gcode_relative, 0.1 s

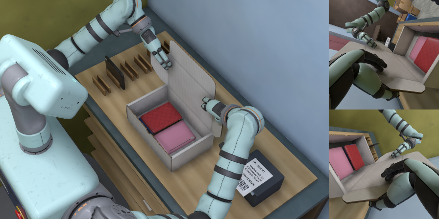R 507 -24 199, 34 27 -90, -16 96 22, 52, tips 11 7 104, 18 72 106, 4 72 105. L 507 238 199, 34 -26 -91, 15 96 -22, 52, tips 11 -7 105, 18 -72 106, 4 -71 106. Base. Camera -113 -625 1334, 36 49 -79, 81 -58 1

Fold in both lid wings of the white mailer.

T1 G91 G1 X-1.6 Y0.3 Z-1.8 A2.1 B-0.7 C-3.2 S51.8
T2 G91 G1 X-1.5 Y-0.4 Z-1.9 A-2.0 B-0.5 C3.2 S51.6
